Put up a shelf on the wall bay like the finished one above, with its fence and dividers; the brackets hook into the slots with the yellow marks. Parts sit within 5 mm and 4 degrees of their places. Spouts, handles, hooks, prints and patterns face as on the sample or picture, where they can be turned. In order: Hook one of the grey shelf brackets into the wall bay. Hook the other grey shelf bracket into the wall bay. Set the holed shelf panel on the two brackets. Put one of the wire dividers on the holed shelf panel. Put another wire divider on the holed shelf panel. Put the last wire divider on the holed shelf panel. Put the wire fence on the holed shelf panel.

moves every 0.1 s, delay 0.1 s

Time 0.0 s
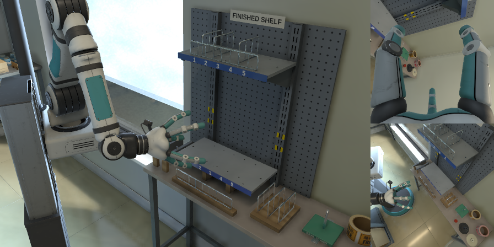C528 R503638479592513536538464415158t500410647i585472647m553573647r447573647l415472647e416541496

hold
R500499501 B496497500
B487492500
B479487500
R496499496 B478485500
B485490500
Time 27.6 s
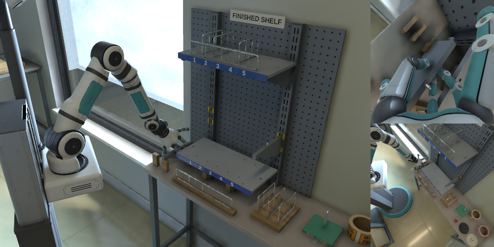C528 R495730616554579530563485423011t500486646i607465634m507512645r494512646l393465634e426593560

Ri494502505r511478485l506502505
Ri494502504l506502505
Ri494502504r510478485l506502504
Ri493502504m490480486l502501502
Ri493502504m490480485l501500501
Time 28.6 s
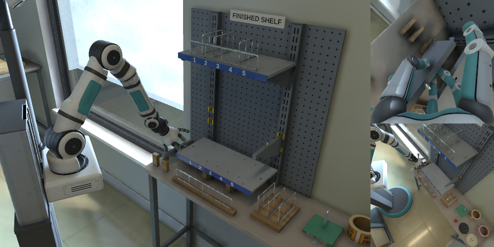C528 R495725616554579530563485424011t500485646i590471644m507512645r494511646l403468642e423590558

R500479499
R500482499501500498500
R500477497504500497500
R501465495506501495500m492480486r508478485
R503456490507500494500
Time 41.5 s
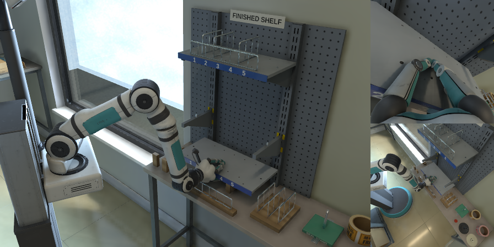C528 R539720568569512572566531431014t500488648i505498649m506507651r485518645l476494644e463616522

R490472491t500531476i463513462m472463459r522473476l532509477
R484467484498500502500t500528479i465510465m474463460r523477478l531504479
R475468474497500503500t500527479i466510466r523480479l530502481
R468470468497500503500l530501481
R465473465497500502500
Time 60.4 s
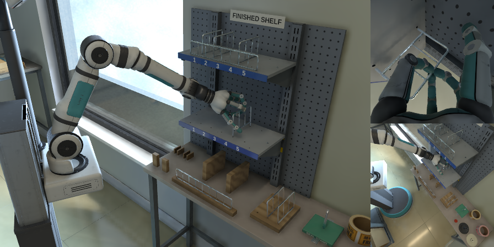C528 R562655570592539497535415460003t500492632i589471645m506508633r493508633l411471645e422582536

R499505499
R499506499
R499507499501500500500
R499504499
hold
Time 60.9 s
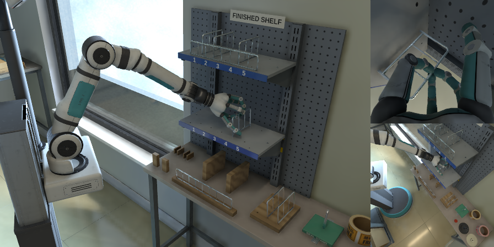C528 R562659571592539497535416459003t500492632i589471645m506508633r493508633l411471645e424582536

Rt500503498r507499497
hold
hold
hold
R500499498
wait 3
R500502497
R502504496t500503498m495495495r504499497
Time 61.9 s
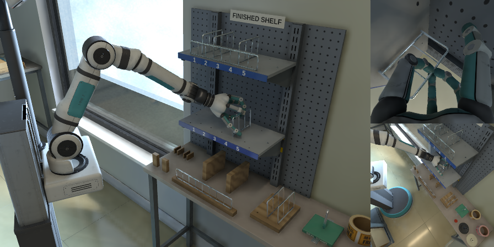C528 R562659570592539497535416459003t500492632i589471645m507508633r494508633l411471645e424582536

R502503496t500501499m498498498r502500499
R501501497t500499500m501500500r500501500
R499500497498499499500m501501500
R499499498497499499500t500499500r500501500
R499499499497500499500t500499500m501501500r499501500
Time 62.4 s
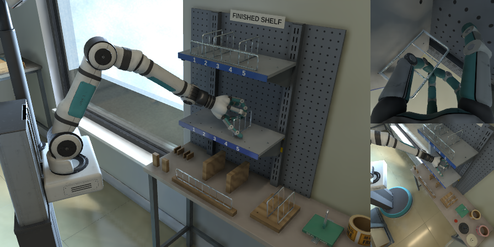C528 R563661569592538498534414461006t500491632i589471645m508509634r493509634l411471645e425583536

R497498499497500499500t500497500m502502500r498502500
R489495499t500493500i508497496m504506499r497505499l492498496
R479491500t500490500i513496492m504507499r496507499l485496492
R467488498i516495489m503505499l485495491
R458487493500501500500t500496500i513496491r498503500l488496492
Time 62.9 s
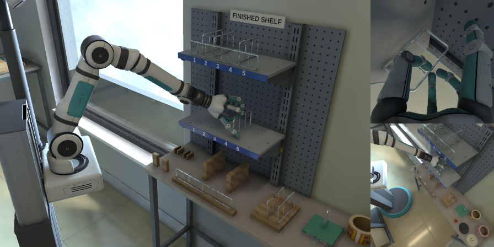C528 R556658569593537497534413464020t500482632i598468641m511515633r490514633l401468640e418579534

R455491483499501500500i511496491l494498495
R456498474498501500500i508497494l494498495
R461505465498502500500l496499497
R467512459498502500500l496499497
R473519455497502500500l496499496
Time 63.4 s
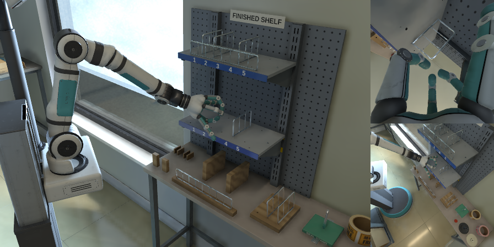C528 R533657556593536494532412466024t500480632i613463629m512516632r488516633l392465634e399574525

R479523455497502501500l496499496
R486528456498501502500
R491532457499500503500l498499498
R498537460500500504500
R506540465501499505500
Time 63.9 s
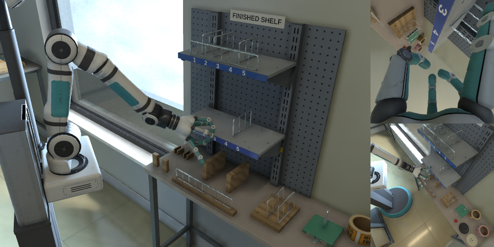C528 R525672532592539491535412469024t500480632i613463629m512516632r488516633l392465633e402574523

R516541471503499505500l496499496
R524540476503499505500
R532538481503499504500
R538534486503499503500l498499498
R541531491
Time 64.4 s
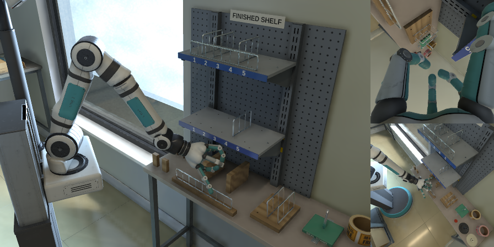C528 R539695519588547496543417465024t500480632i613463629m512516632r488516633l392465633e428583520

R543528494501501500500
R545526498
R547524500501501500500l496499496
R547523502501502499500
R547522503501503499500
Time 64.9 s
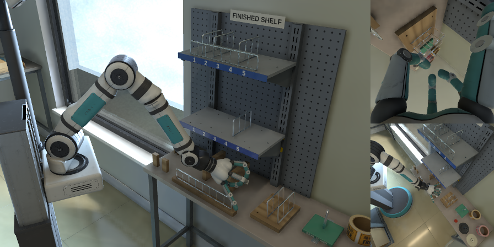C528 R564711517587548495543418463024t500480632i613463629m512516632r488516633l392465634e451600520

R546521503501503500500
R543518503501503500500
R531513502
R519507500500501499500
R511503499
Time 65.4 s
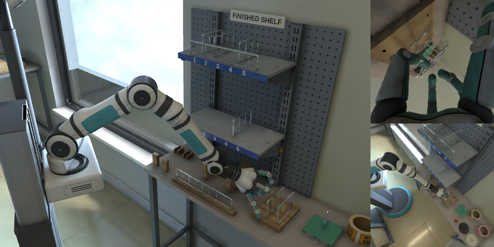C528 R586722518587548492541418460024t500480632i613463629m512516632r488516633l392465634e463616522

R506501500
hold
R500499500
R499499500
hold
hold
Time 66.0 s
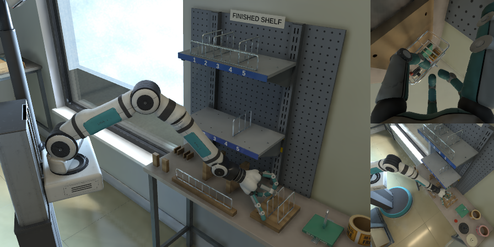C528 R588723518587548491541418459024t500480632i613463629m512516632r488516633l392465634e464618522

hold
hold
R499499501
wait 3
R503502501500500501500
R507505502
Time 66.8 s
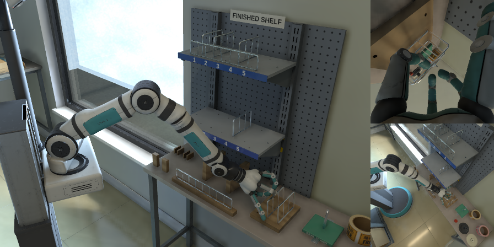C528 R589723519587548491541418459024t500480632i613463629m512516632r488516633l392465634e464619522

R509506501
R509505500t500502500m499499500r501498500l495498495
R506503499t500505500m497496500r503496500
Rr503496500
Rt500505500m497496500r503496500l496499496
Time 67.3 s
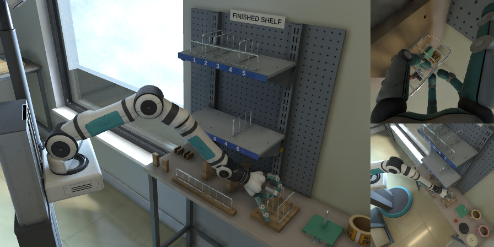C528 R593726519587549491542419459017t500484632i613463629m510514633r490513633l391464633e467623522

Rt500505500m497496500r503496500
Rt500505500m497496500r503496500
Rt500505500m497496500r503496500
Rt500505500m497496500r501499499
Rt500505500m496496499r500500499
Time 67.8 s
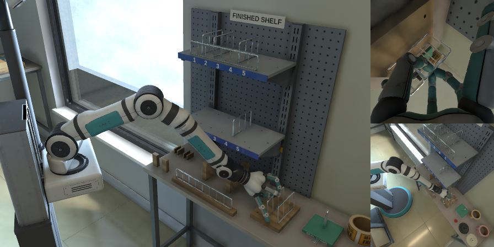C528 R593726519587549491541419459005t500491633i613463629m507509634r493509634l391465633e466623522

Rt500501499m499499498r502498498
Rt500502497i499501501m498497496r503496497l497499498
Rt500504495i496502504m497495495r505494495l501500501
Ri494502505l504501504
R499499500i494502505l506502505
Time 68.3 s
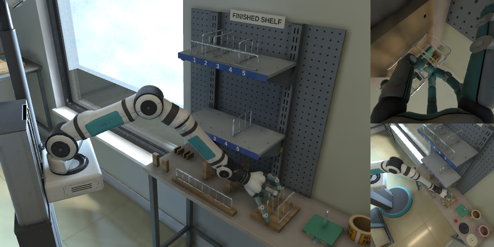C528 R593726519587549491541419459003t500492632i609465632m507509633r493508633l392465633e467623522

Ri494502505l506502505
R499497500i494502505l506502505
R499490500i494502505l505502504
R498482500
R496481498499500501500
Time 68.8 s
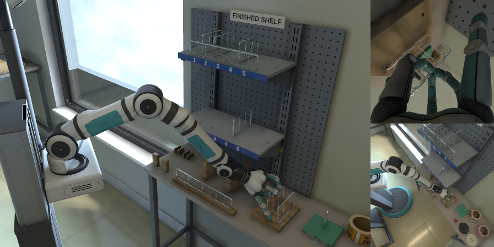C528 R593722519587548491541418460003t500492632i601468639m507508633r493508633l400467640e465621522

R493485493
R484486483497501502500
R473485475495503504500
R465479473494503505500
R460475475494502505500
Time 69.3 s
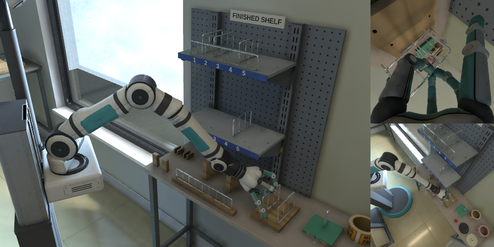C528 R582714509584553485545418464003t500492632i600468640m507508633r493508633l400468640e458608519

R459471478494502504500
R459468484494502503500
R459465490495501502500
R460462494495501500500
R463459500495501499500
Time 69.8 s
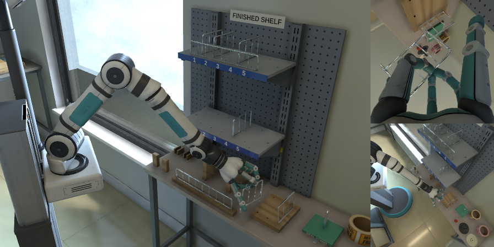C528 R560696501581554478547417472003t500492632i600468640m507508633r493508633l400468640e438589517

R465458505495500498500
R468457510496500496500
R471456515497500495500
R474456520498499494500
R478456523498498493500t500504498m496495495r505496497
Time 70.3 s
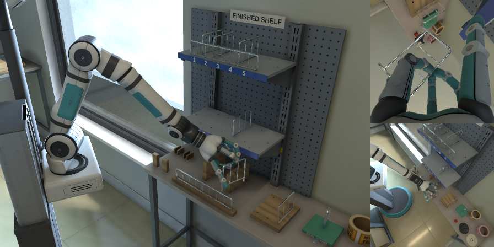C528 R543672507586545475541411478003t500492632i600468640m507508633r493508633l400468640e413577520

R482456526499499492500
R486457529500499491500
R489459533502498491500
R493461536503498491500
R496464538504498492500
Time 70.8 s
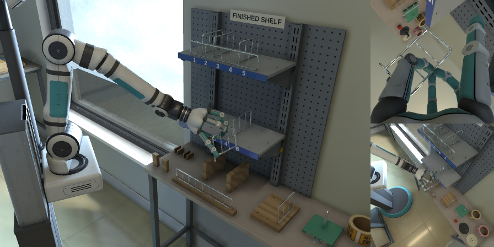C528 R536649524592531478526406477003t500492632i600468640m507508633r494508633l400468640e395573521

R499466541504498493500
R502471544505498495500
R504476546506497496500
R506483549506497498500
R507490550506498500500
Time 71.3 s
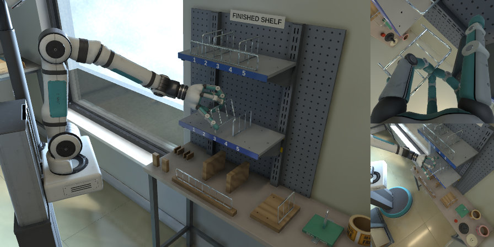C528 R537635550596525485520407469003t500492632i600468640m507508633r494508633l400468640e394573523

R508499551505498503500
R509507550504498504500
R508515548504498506500
R507521546503498507500
R506526541502498508500
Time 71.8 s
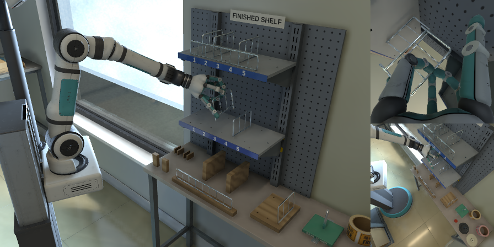C528 R541641579593535490529412462003t500492632i600468640m507508633r494508633l400468640e406576533

R505528534501498508500
R503523522500498506500
R500516511
R499509503501499501500
R499506499
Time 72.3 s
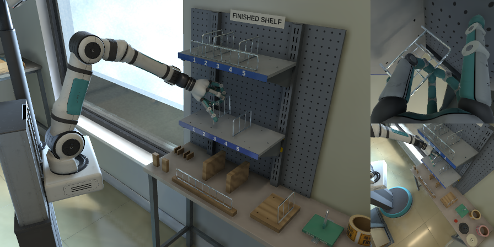C528 R542653590590544492538415463003t500492632i600468640m507508633r494508633l400468640e413579540

hold
hold
hold
Rm496496496r504495495
hold
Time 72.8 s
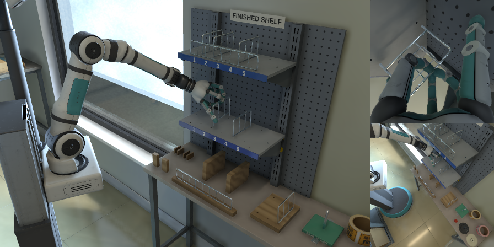C528 R542653590589544492538416463003t500492632i600468640m507508633r494508633l400468640e413579540

hold
hold
hold
hold
R500499497
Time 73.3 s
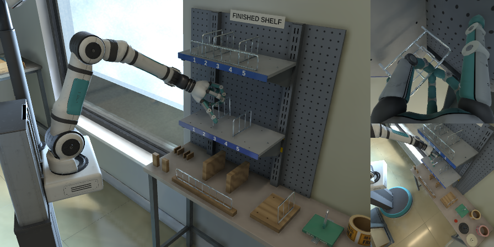C528 R542653590589544492538416463003t500492632i600468640m507508633r494508633l400468640e413579540

hold
hold
hold
R497501500500501500500
R495503500499502501500
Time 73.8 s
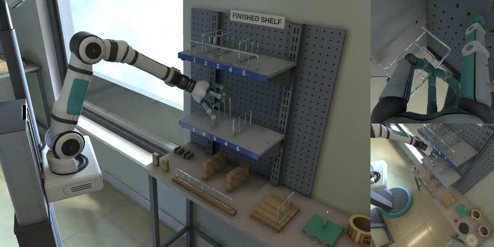C528 R542654590589544492538415462003t500492632i600468640m506508633r494508633l400468640e413579540

R495504500499503501500
R496503500
R498504500500501500500
R499505499
R499506499
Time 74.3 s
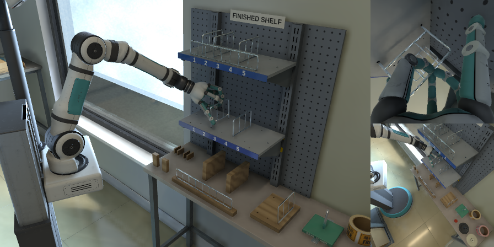C528 R540657591589545488538415462003t500492632i600468640m506508633r494508633l400468640e414580542

R499507499
hold
R499500498
hold
hold
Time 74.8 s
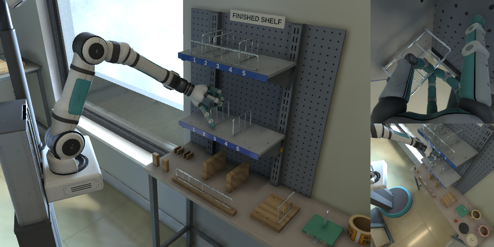C528 R540659590589545488538415462003t500492632i600468640m506508633r494508633l400468640e415580542

hold
hold
R501501498
R502503497t500503498m498497497r503497497
R502503497t500501499m499499499r501499499
Rt500499500m500501500r500501500
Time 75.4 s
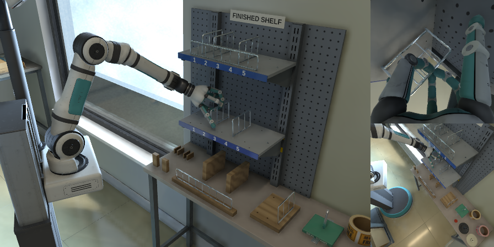C528 R541660590589545488538415462003t500492632i600468640m507508633r494508633l400468640e416581543

R500500498
Rt500499500m501501500r500501500
Rr500501499
R498498499t500497499m502502499r498502499
R489494500t500492499i504499497m503505499r497505499l496499497
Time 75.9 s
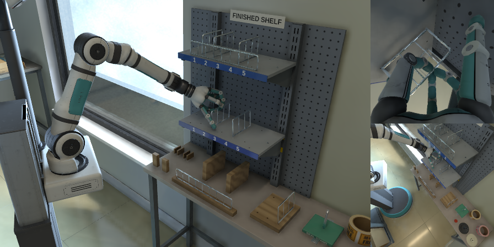C528 R541660590589545488538415462007t500490633i600468640m508510633r493510633l400468640e416581543

R480490500t500490500i508497493m504507500r496506500l491497493
R473487496m503505501
R469489487t500497501i506498495r498503500l495498496
R468494473501499501500i505498496l496499496
R469499461501498501500i510496491l496499496
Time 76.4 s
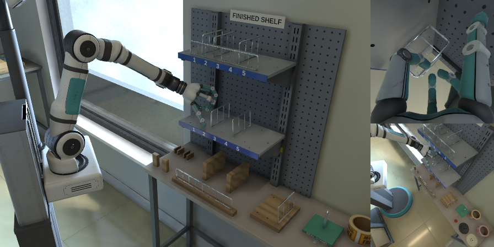C528 R528656587589545489538415462023t500480633i604467637m512516633r489516633l393465634e404575534

R472505454500498500500i509497492
R476511452499498500500
R480516452499498501500l496498496
R483519452498498502500
R488522452497498502500
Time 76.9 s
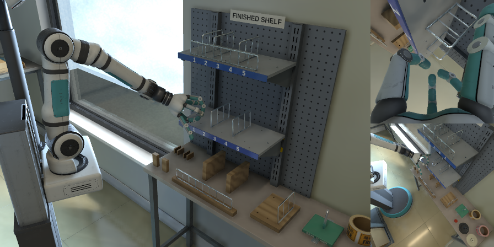C528 R515661561589545493540416465023t500480633i611464631m512516633r488516633l393465635e389573521

R494525453497497503500
R502529455496497504500
R511530457496498505500
R520529460496498505500
R528528464496498504500
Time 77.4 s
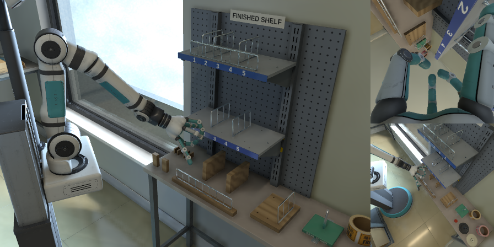C528 R517677537586551494548417473023t500480633i611464631m512516633r488516633l393465634e395573522

R533526468497499504500
R537525470498500503500
R539524473
R540524476
R541524479501501499500
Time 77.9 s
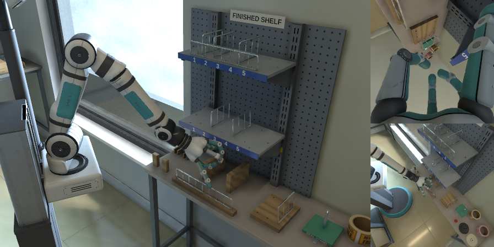C528 R537692521583555493553418477023t500480633i611464631m512516633r488516633l393465634e422580521

R542524481502501499500
R544524483503502498500
R545523486503503497500
R545523490504503496500
R546522494505503495500
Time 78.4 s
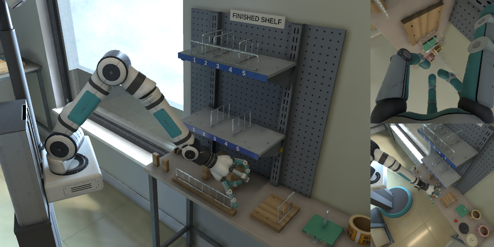C528 R562706512584554493550418471023t500480633i611464631m512516633r488516633l393465634e446596518

R547521497505504496500
R547520499505504496500
R546520500504503496500
R542518500502502497500
R531513501501501499500
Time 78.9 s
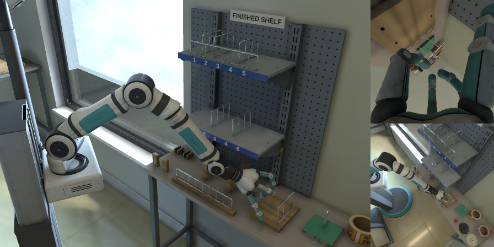C528 R588719510587549492542419460023t500480633i611464631m512516633r488516633l393465634e463617517

R519507501
R511502501
R506501501500500499500
hold
hold
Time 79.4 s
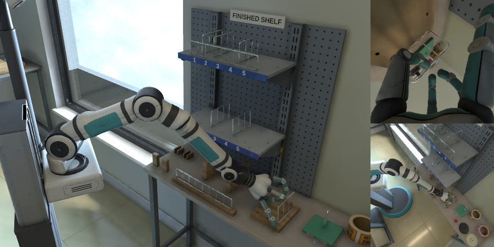C528 R597723510587549491542419460023t500480633i611464631m512516633r488516633l393465634e467623517

hold
R499499500
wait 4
R499499501
hold
hold
hold
R503502502
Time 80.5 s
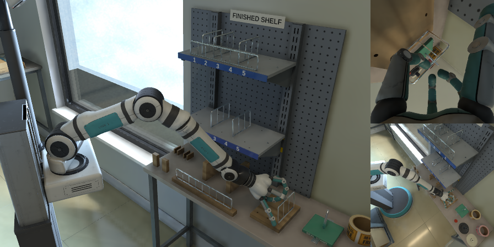C528 R597723510587549491542418460023t500480633i611464631m512516633r488516633l393465634e467623518

R508505503
R510506502
R509505500t500502500m499498500r501499500l494498495
R505503499t500505500m497496500r503496500
R502500499t500505500m497496500
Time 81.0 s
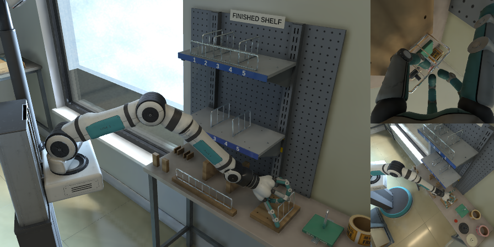C528 R601726511587549491542418460022t500481633i611464631m511515633r489516633l392464633e469629518

Rt500505500m496496500r503496500
Rt500505500m496495500r503496500
Rt500505500r503496500
Rt500505500m497495500r503496500
Rt500505500m500499499r504495499
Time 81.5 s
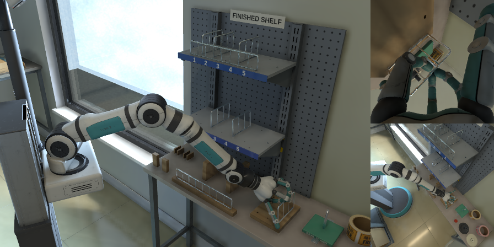C528 R602726511587549491542418460007t500490633i611464631m507509634r493510633l389464631e469629518

Rt500505500r501499499
Rt500501498m497497497r502498497l499500499
Rt500503496i499500500m496495496r503496496l501501501
Ri495502504l505502504
Ri494502505l506502505
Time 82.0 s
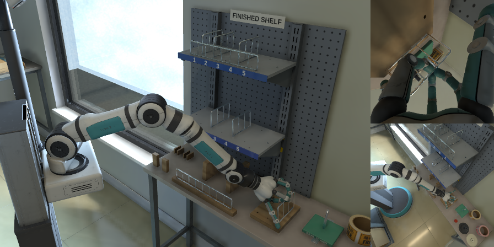C528 R602726511587549491542418460004t500492632i608465634m507508633r493508633l392465634e469629518

Ri495502504l505502504
Ri498501502l503501502
R498497500i499500501
R498490500
R499481500
